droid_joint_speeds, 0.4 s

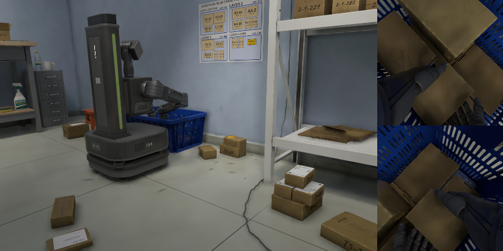R joints 73 -5 -105 72 -114 57 -5, 479 190 140, 14 78 -62, 16 -63 -76, 21, tips 57 74 73, 26 104 95, 5 112 101, -17 105 96, -37 89 83. L joints 87 57 -123 104 -101 38 -42, 480 213 140, 12 -78 -61, -16 -63 76, 22, tips 58 -74 73, 26 -104 95, 5 -112 101, -17 -105 96, -37 -89 83. Torso joints 53. Base. Camera -1008 -1488 673, 71 66 -22, 68 -74 -3

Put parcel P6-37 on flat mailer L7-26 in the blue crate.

[-0.01, 0.02, 0.03, 0.02, -0.02, 0.02, -0.01, 0.70, 0.000, 0.000, 0.000, 0.001, 0.021, -0.012, 0.000, 0.024, -0.014, -0.003, 0.025, -0.011, -0.005, 0.019, -0.011, 0.00, 0.00, 0.00, -0.01, 0.01, 0.00, -0.02, 0.70, 0.000, 0.000, 0.000, 0.005, -0.025, -0.013, 0.001, -0.025, -0.014, -0.002, -0.023, -0.015, -0.004, -0.019, -0.012, 0.000, 0.000, 0.000, 0.000]
